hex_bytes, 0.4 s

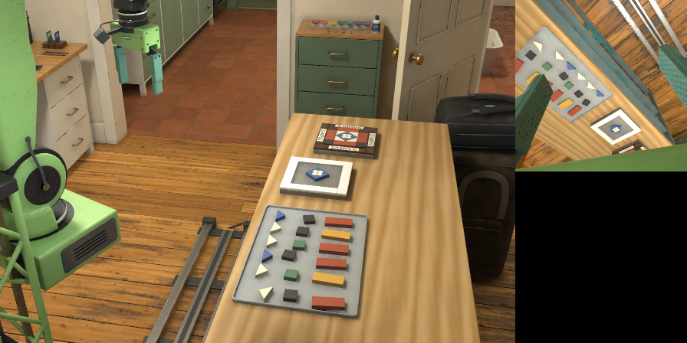R -278 516 1345, 0 100 0, -79 0 61, 104. Base. Camera 1886, -1 49 87, 100 1 0

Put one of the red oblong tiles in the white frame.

8008008008008008000004F26B95F1
